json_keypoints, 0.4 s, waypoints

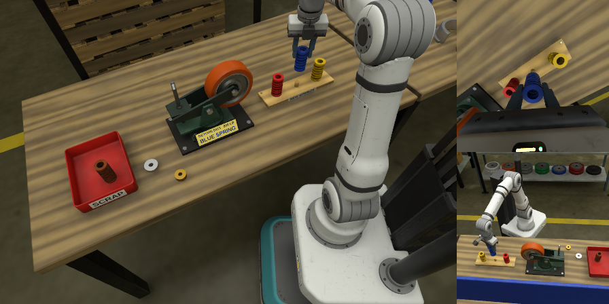R 134 -475 156, 0 0 -100, -100 3 0, 38. Base. Camera 320 321 741, 6 -57 -82, -100 -3 -6
{"arm": {"points": [134.7, -475.3, 275.5, 163.0, -475.7, 155.4, 105.4, -473.9, 155.7]}, "base": [0.0, 0.0, 0.000]}

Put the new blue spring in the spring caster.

{"arm": {"points": [146.7, -468.7, 328.7, 170.5, -469.1, 208.6, 122.0, -468.9, 208.8]}, "base": [0.2, 0.0, 0.000]}
